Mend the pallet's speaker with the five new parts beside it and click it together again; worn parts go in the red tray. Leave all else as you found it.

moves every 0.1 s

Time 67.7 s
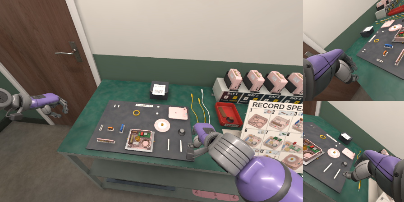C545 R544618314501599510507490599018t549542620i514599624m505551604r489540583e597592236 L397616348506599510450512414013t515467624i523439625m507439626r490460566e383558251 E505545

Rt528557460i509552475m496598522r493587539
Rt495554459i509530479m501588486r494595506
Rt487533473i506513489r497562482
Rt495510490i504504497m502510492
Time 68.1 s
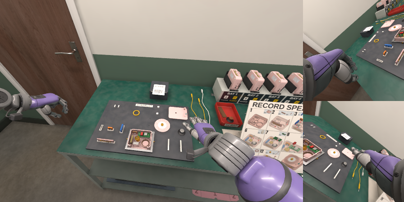C545 R544618314501599510507490599029t559602574i525642599m504651605r483638604e597592236 L397616348506599510450512414013t515467624i523439625m507439626r490460566e383558251 E505545

Rt499498502i503495505m500485511r500505496
Rt495491512i502485513m500436521r502468517
Rt486485517i502481515m501400489r505415507
Rt478481515i502480513m501415446r507404463
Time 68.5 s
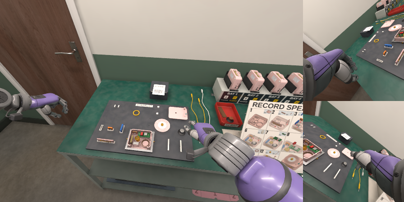C545 R544618314501599510507490599000t550590590i529625614m505559613r486573618e597592236 L397616348506599510450512414013t515467624i523439625m507439626r490460566e383558251 E505545

Rt480488508i501486508r505440439
Rt487494502i500489505
Rt496497501
Rt499497501m500501495r500501495
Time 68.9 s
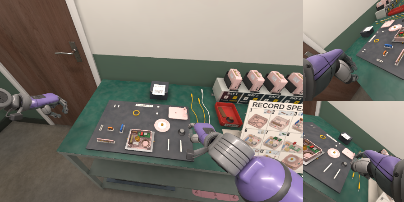C545 R544618314501599510507490599000t533581594i529611621m505539568r490537560e597592236 L397616348506599510450512414013t515467624i523439625m507439626r490460566e383558251 E505545

Rt506496502m501500504r500500504
Rt510489510m501500504r500500504
Rt506488512r499500504
Rt505487511m500501504r499500504
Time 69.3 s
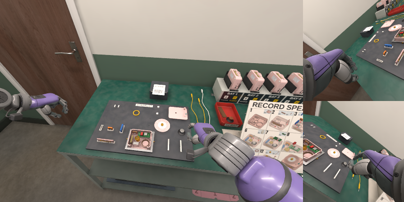C545 R544618314501599510507490599000t541569605i529611621m506539571r490537564e597592236 L397616348506599510450512414013t515467624i523439625m507439626r490460566e383558251 E505545

Rt504486510m499501504r499500504
Rt504485509m499501504r499500504
Rt504484508m500501504r499501504
Rt504483507m500501504r500501504
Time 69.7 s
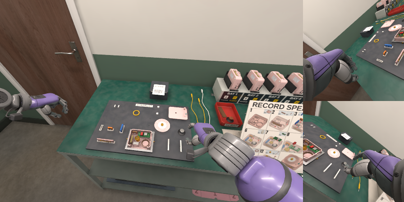C545 R544618314501599510507490599008t546553615i529611621m505540576r488537569e597592236 L397616348506599510450512414013t515467624i523439625m507439626r490460566e383558251 E505545

Rt504483506m500501504r500501504
Rt504482504m500502504r500501504
Rt504482503m500502505r500501504
Rt504483502m500502505r500501504
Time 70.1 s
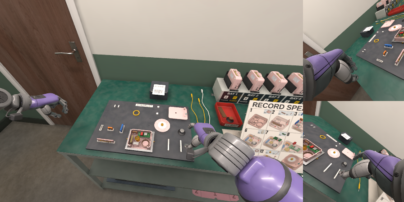C545 R544618314501599510507490599034t552528622i529611621m505542583r488539575e597592236 L397616348506599510450512414013t515467624i523439625m507439626r490460566e383558251 E505545

Rt504485500m500502504r500502504
Rt504486499m500502504r500502504 Lt501500500i501498500
Rt502485499m500502504r500502504 Lt520492499i502486502m500491503r500500503
Rt502483498m500503504r500502504 Lt542475489i504453497m500463505r499498522
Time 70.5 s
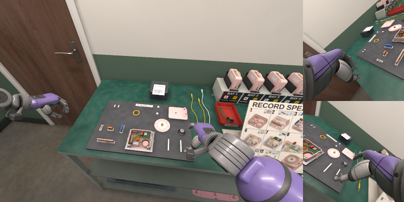C545 R544618314501599510507490599051t556511622i529611621m505545587r488541580e597592236 L397616348506599510450512414015t521465624i524435626m507437626r490460567e383558251 E505545

Rt502482497m500503504r500502504 Lt546458473i503435483m499434495r496466551
Rt504484495m500503504r500502504 Lt527449460i500443475m498428478r493414539
Rt505489495m500503504r500502504 Lt497451460i499464475r493400503
Rt506495496m500503504r500503504 Lt490470474
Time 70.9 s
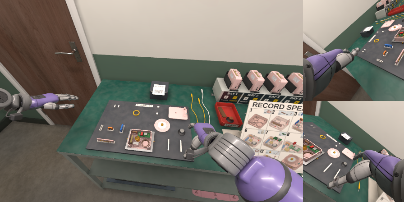C545 R544618314501599510507490599074t561491616i529611621m505549593r488544585e597592236 L397616348506599510450512414030t564402577i526360601m505355610r482367609e383558251 E505545

Rt505498497m500503504r500503504 Lt495491492i500497497m499491492r500484490
Rt506500497m499504504r500503504 Lt498502505i501507506m499509507r501502502
Rt506500497m500504504r500503504 Lt495510513i502512511m500562519r502539519
Rt504500498m500504504r500503504 Lt486515516i502523517m501602490r505586503
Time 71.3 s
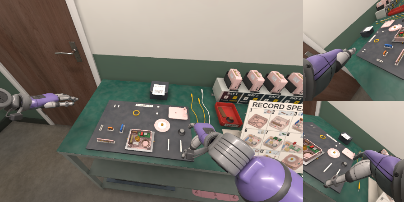C545 R544618314501599510507490599077t568490612i529611621m505554599r489548591e597592236 L397616348506599510450512414007t555404584i528368608m504395627r484386618e383558251 E505545

Rt504501498m500504504r500503504 Lt477520513i502520513m501587447r507593458
Rt506501497m500504504r500504504 Lt480515509r506557442
Rm500505504r500504504 Lt489508503i500508504r502513457
Rt504501498m500505504r500504504 Li500506503m500501493
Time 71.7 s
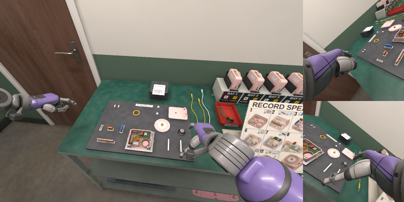C545 R544618314501599510507490599079t574491609i529611621m505559603r489552595e597592236 L397616348506599510450512414000t534420595i529386619m505461570r490464565e383558251 E505545

Rt506501497m500505503r500504504 Lt500502500m500499494r500499494
R499501501500497500500t521506484m500518509r499516510 L504501498500499500500t500501500i500502501
R496505505502487502500t521506484m500518508r499516509 L518503492500497500500t499501500
R493509510503478503500t518506484m500520506r499518508 L534505485500495500500
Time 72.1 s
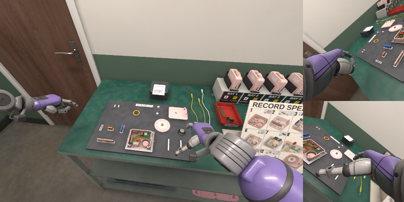C545 R543619315498599512496488599083t596497593i529611621m505578613r488568607e599591236 L402617346506599510453512413000t533422595i529390621m505460564r490463559e382557250 E505545

R492511512504474503500t515508483m500521504r499520505 L549507478500492500500
R490511512504473503500t515509480m500522502r499520503 L558509474500491500500
R490511512504473504500t513509480m500523499r499521501 L563510473500491499500
R491511512504472504500t511509480m500521497r498522499 L563510473500490499500e509531489
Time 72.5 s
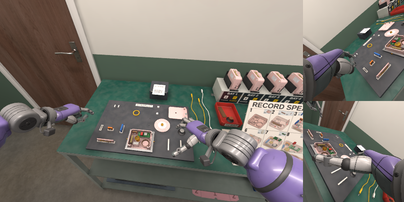C545 R538624320489598514460483590086t614508569i529610621m505607616r486595611e606584238 L425621336504599511464512408000t533422595i529390621m505460564r490463559e380554245 E505545

R492510513504473504500t508508483m500516498r498518498 L561509474500489500500e517548487
R491510513504473504500m500511499r499514499 L562509473500489500500e526557488
R491511513504473504500m500508500r499510500 L560508475501490500500
R492511513504473504500m500508500r500508500 L561509474500490500500
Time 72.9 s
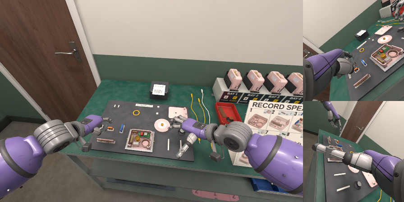C545 R534629325479597513430476567088t620514555i529610621m505623614r485614610e610576247 L450625325503599512478512403000t533422595i529390621m505460564r490463559e390575241 E505545

R493511514504474504500m500507500r500508499 L561510475500490500500
R492510514504474504500m500507499r500508499 L559513478500491500500
R490510514504473504500m500508499r499508499 L554520485500494500500
R489510513504472504500m500508498r499507498 L544525494500497500500
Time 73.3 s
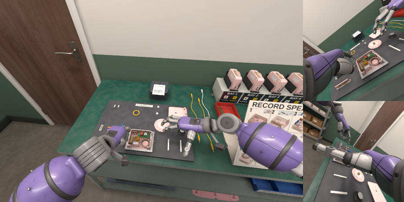C545 R530633331470595509412469536093t620515555i529610621m505634613r484625609e605576258 L473631317502599512489512401000t533422595i529390621m505460564r490463559e410596239 E505545

R489510514504472504500m500507498r499508498 L534525499
R491508512504477503500m500508497r499507497 L523519501
R495505507503487501500m500507497r500507497 L511510501
R498502502501495500500m500507496r500507496
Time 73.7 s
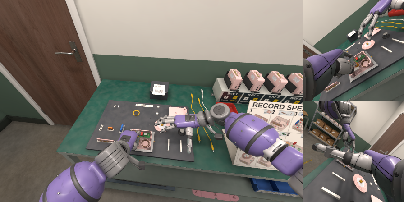C545 R527636334465594504407465510096t620515555i529610621m505644609r483635605e594580268 L482638317501599512489512401000t533422595i529390621m505460564r490463559e421602238 E505545

Rm499507495r500507496
Rm499507495r499506495
R496501500m500506495r499506495 L499501499
R483505502 L496502497
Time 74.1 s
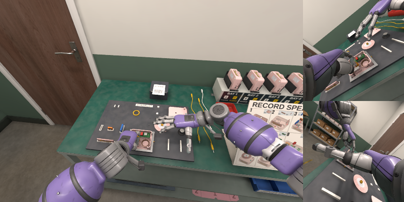C545 R526636334465594504407465510096t620515555i529610621m504652603r482644598e593580268 L481638317502599512489512401000t533422595i529390621m505460564r490463559e420601238 E505545

R468509504 L494504495
R456512507 L492506495
R450512507 L493507496500500501500
R453512507e470506515 L496508498
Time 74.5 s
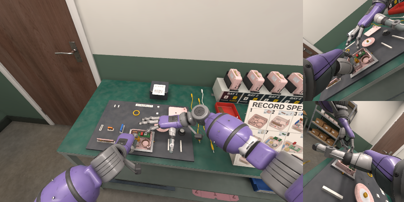C545 R508641336465594503407465510096t620515555i529610621m505653602r482645597e583584273 L478640315501599512489512401000t533422595i529390621m505460564r490463559e418600236 E505545

R463512505e474504512 L499508500
R477514503 L500507500
R490514500 L500504501
R497510499
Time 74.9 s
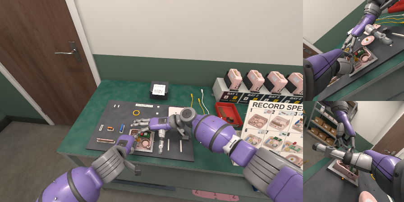C545 R500646337465594503407465511096t620515555i529610621m505653602r482645597e574586276 L478642316501599512489512401000t533422595i529390621m505460564r490463559e418601235 E505545

L501501500
hold
hold
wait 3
L501500500
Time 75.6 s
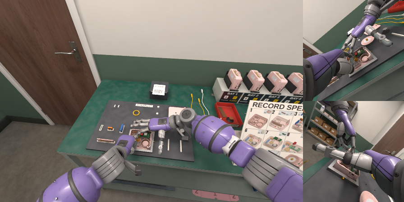C545 R500646337465594504407465511096t620515555i529610621m505653602r482645597e573586276 L478643316501599512489512401000t533422595i529390621m505460564r490463559e418601235 E505545

hold
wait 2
R500501500
R500503500 L499503501500500499500e496498502
R499505500 L499505501
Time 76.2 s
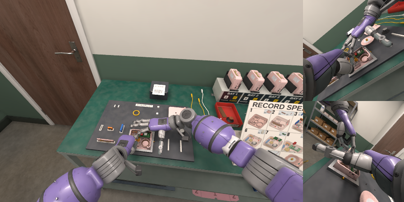C545 R500647337465594504407465510096t620515555i529610621m505653602r482645597e573586276 L479643316501599512489512401000t533422595i529390621m505460564r490463559e418601235 E505545

R500504500 L499505501
R500503500501501500500 L501503500
R501502499
R502502499500500500500 L502501499
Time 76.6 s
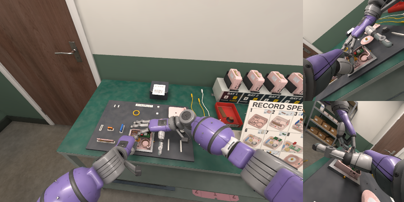C545 R500648337465594505407465511096t620515555i529610621m505653602r482645597e572587275 L479644316502599512489512401000t533422595i529390621m505460564r490463559e418600236 E505545

R503501499 L502501499
R502501500 L502502499
R502502499 L501502500
R501503500 L501502500
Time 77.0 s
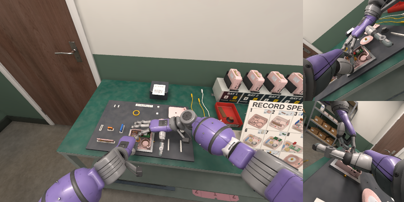C545 R501648337465594504407465511096t620515555i529611621m505653602r482645597e573587275 L479645315502599512489512401000t533422595i529390621m505460564r490463559e419601235 E505545

R500503500 L500503500
R499503500 L500503500
L500503500
R500502500 L500502500
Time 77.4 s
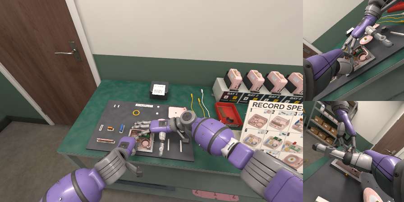C545 R501649337465593504407465511096t620515555i529611621m505653602r482645597e572587275 L480646316502599512489512401000t533422595i529390621m505460564r490463559e419601235 E505545

Li499501500
hold
Ri500499501 Li499501501
hold
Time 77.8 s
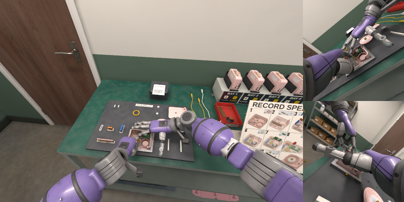C545 R501650337465593504407465511096t620515555i529611621m505653602r482645597e572587275 L480646315502599512489512401000t533422595i529390621m505460564r490463559e419601235 E505545

R501498500 L500498500
R503489499 L503489499
R509482496 L508482496
R518486492 L518486493
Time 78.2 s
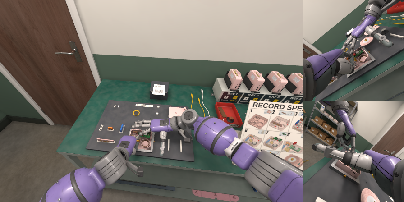C545 R502647336465594504407465511096t620515555i529610622m505653602r482645597e576586274 L480643315502599512489512401000t533422595i528391622m505460564r490463559e420601235 E505545

R523497489 L523496490i501500499
R518505491 L520504492
R511506495 L511507495
R503505498 L504506498i500499500
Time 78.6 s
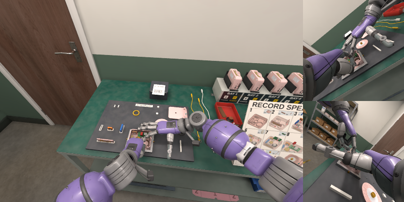C545 R509646333465594504407465511096t620515555i529610622m505653602r482645597e581587270 L488642312501599512489512401000t533422595i529391621m505460564r490463559e425604234 E505545

R501502500
hold
hold
R500508501 L500507501
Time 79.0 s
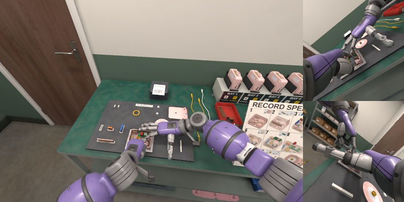C545 R510647333465594504407465511096t620515555i529610622m505653602r482645597e582587270 L488643312502599512489512401000t533422595i529390621m505460564r490463559e426604234 E505545

R500515501 L500515501
R500517500 L500517500
R500514500 L500515500
R500511499 L501510500
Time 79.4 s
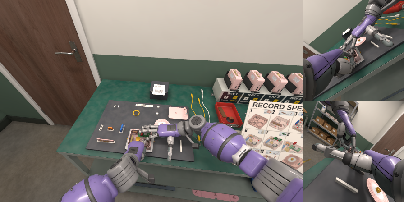C545 R510652333465594504407465511096t620515555i529610622m505653602r482645597e578589270 L488648312502599512489512401000t533422595i529390621m505460564r490463559e427604233 E505545

R500508499 L501507500
R501505500 L500504500
R500503500 L500504500
R500502501
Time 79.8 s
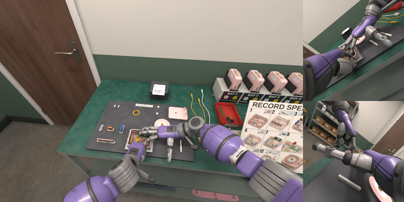C545 R510655333465594504407465511096t620515555i529611621m505653602r482645597e576589270 L489651312502599512489512401000t533422595i529390621m505460564r490463559e427604233 E505545

R500502502 L500501499
L499501498
R500501502
Li500502501
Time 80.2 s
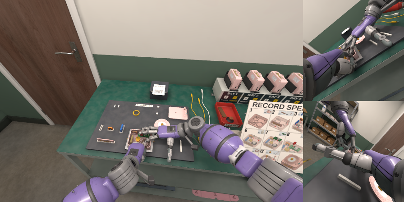C545 R510655333465593504407464510096t620515555i530612621m505653602r482645597e576589271 L488651311502599512489512401000t533422595i529388621m505460564r490463559e427604232 E505545

L500500500i499503501
R500500501 L500499500e497499503
R500499501 L500498500i499504501
hold
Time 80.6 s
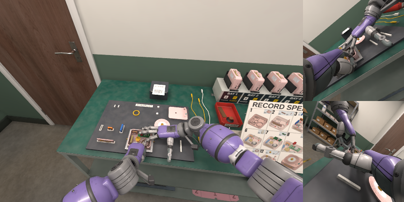C545 R510655333465593504407465510096t620515555i530611621m505653602r482645597e576589271 L488651311502599512489512401000t533422595i528390621m505460564r490463559e426604233 E505545

R500499501
Li500502501
hold
hold
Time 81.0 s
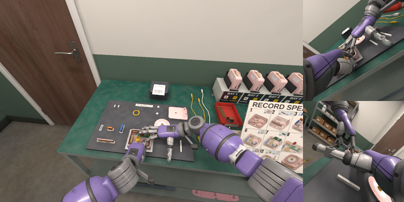C545 R510655333465594504407465510096t620515555i530611621m505653602r482645597e576589271 L488651311502599512489512401000t533422595i528391622m505460564r490463559e426604233 E505545

hold
L500500499i500501501
R500499500 L500499499
R500498500 L500498499
R500497500e504496502 L500497500i501501500
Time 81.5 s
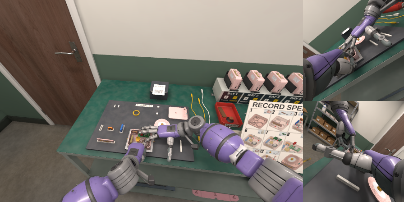C545 R510654333465594504407465510096t620515555i530610621m505653602r482645597e576589271 L489650311502599512489512401000t533422595i529390622m505460564r490463559e426604233 E505545

R500496500 L500496500i501500500
R500493500 L500493500
R500490500 L500489500i500501500
R501485500 L500485500i500502500
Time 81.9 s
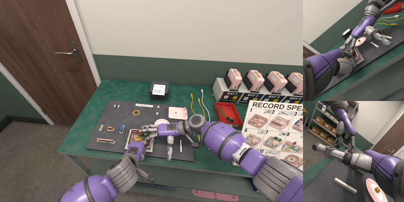C545 R510651334465594504407465511096t620515555i530610621m505653602r482645597e579588271 L488647311502599512489512401000t533422595i529389621m505460564r490463559e426604233 E505545

R500483500 L500484500
R500488500 L500489499i499502500
L500495500
Li499502501
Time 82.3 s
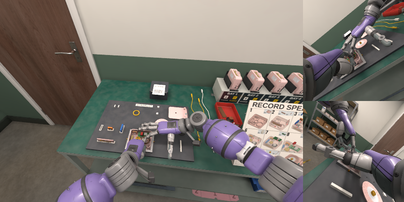C545 R510647333465594504407465511096t620515555i530610621m505653602r482645597e581586271 L489643311502599512489512401000t533422595i529390621m505460564r490463559e426604234 E505545

L500500500i500503501
hold
Li500502501
R504497499 L504497498i500503501
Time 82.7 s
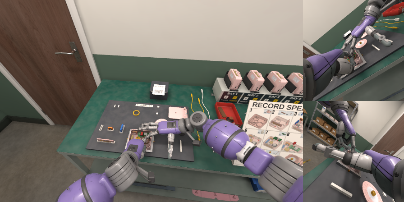C545 R510647333465594504407465510096t620515555i530610621m505653602r482645597e581586271 L489643311502599512489512401000t533422595i529391621m505460564r490463559e426604234 E505545

R510493497 L510494496i500502501
R516494494 L516493494
R520497492 L520497491
R522500491 L521499491
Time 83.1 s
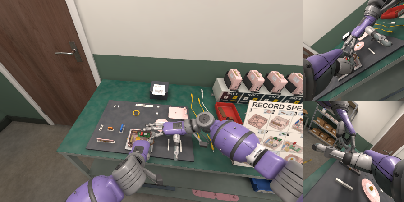C545 R516645331465594505407465510096t620515555i530610621m505653602r482645597e586585268 L495641308502599512489512401000t533422595i529391621m505460564r490463559e430606233 E505545

R522500492 L522501491i500501501
R521501492 L522501491
R521503492 L521503491e515503499
R516509493 L516509493
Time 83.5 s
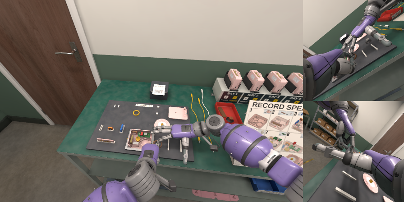C545 R525646328465594505407465510096t620515555i530610621m505653602r482645597e592585264 L504642305502599512489512401000t533422595i529390622m505460564r490463559e438608232 E505545

R510516496 L510516496i500501500
R504520498 L504520498
R501520500 L501519499
R499516500 L500515500i500502501
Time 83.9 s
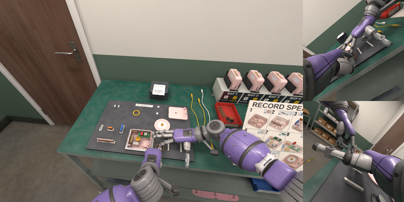C545 R527653327465594504407465511096t620515555i530610621m505653602r482645597e590587263 L506649304501599512489512401000t533422595i529390621m505460564r490463559e440608231 E505545

R500511500 L500511500
R500506499 L500507501
R500502497e503499500 L500503503i500501500
R499499496 L500500503
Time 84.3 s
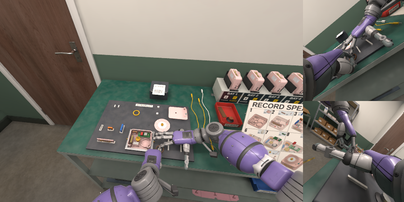C545 R527655326465594504407465511096t620515555i529610622m505653602r482645597e588588263 L506652305502599512489512401000t533422595i529391622m505460564r490463559e440608231 E505545

R500496498
R500493499 Li500499500
R500491500
R500490501 L500499501
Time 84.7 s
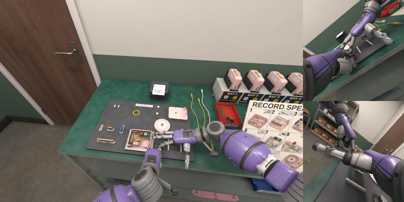C545 R527653326465594504407465511096t620515555i529610622m505653602r482645597e590587262 L506652305502599512489512401000t533422595i529390622m505460564r490463559e440608231 E505545

R501489502 L500497502
R501486503 L500493502
R500482504 L500488500
R500485503 L500489499
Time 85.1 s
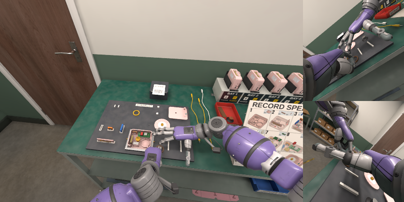C545 R527646327465594504407465511096t620515555i529610622m505653602r482645597e593585263 L506648306502599512489512401000t533422595i529390622m505460564r490463559e440608232 E505545

R500493501
L500499499
hold
R500499500
R504489503 L494489499
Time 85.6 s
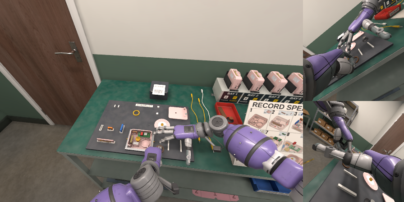C545 R527645327465594504407465511096t620515555i529610622m505653602r482645597e594584263 L506647305502599512489512401000t533422595i529390622m505460564r490463559e440608232 E505545

R510475507 L485475498e485497502
R512469506498507498500 L477469513500502500500
R510473500496517495500e528480490 L473473536498504501500
R506480495495524493500 L474480554497505501500
